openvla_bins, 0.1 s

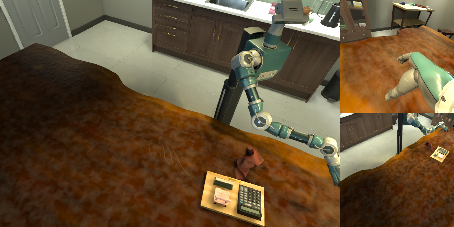R 865 346 1082, 39 63 67, 16 67 -72, 96, tips 15 -12 123, 24 106 124, 6 107 125, -10 40 66, -21 40 59. Base. Camera 1840, 7 -70 -71

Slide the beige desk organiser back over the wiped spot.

87 145 116 125 119 154 255 128 128 128 128 128 128 128 128 128 128 128 128 128 128 128 128 128 128
